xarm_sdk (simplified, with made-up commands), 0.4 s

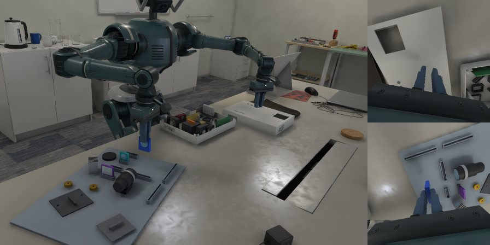R 438 -423 125, 0 0 -100, 28 -96 0, 11. L 509 273 104, 1 1 -100, -44 -90 -1, 16. Base. Camera 1093 -1048 578, -57 72 -40, 76 64 7
right.set_servo_cartesian([438.3, -422.6, 125.3, 179.7, 0.0, 16.4])
right.set_gripper_position(86)
left.set_servo_cartesian([509.1, 272.8, 104.0, -179.5, -0.2, -26.0])
left.set_gripper_position(122)
base.move(0.0, 0.0, 0.0)

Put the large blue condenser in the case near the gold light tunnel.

right.set_servo_cartesian([475.2, -308.0, 128.0, 180.0, -0.1, 12.1])
right.set_gripper_position(66)
left.set_servo_cartesian([509.0, 272.5, 104.1, -179.5, -0.3, -26.0])
base.move(-0.1, -0.1, 0.0)
